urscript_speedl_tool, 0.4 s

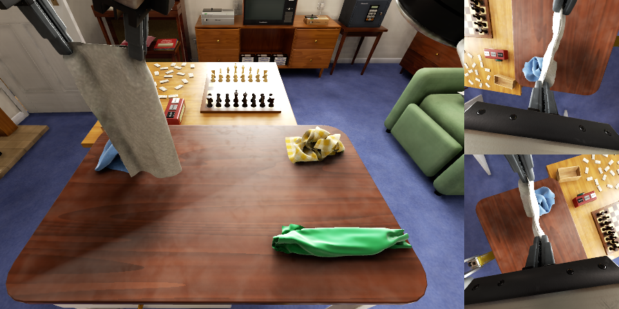R -146 120 346, -33 91 24, 16 -20 97, 2. L -272 121 367, 7 98 19, -16 20 -97, 2. Base. Head 0 46. Camera 1278, 0 72 70, 100 0 0

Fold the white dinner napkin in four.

speedl(in_tool([0.078, 0.008, 0.042, 0.12, 0.00, -0.31]), a=5) # right
rq_move(244) # right
speedl(in_tool([-0.089, 0.036, -0.001, 0.04, 0.00, -0.33]), a=5) # left
rq_move(246) # left
set_base([0.000, 0.000, 0.000])
set_head([0.00, 0.00])
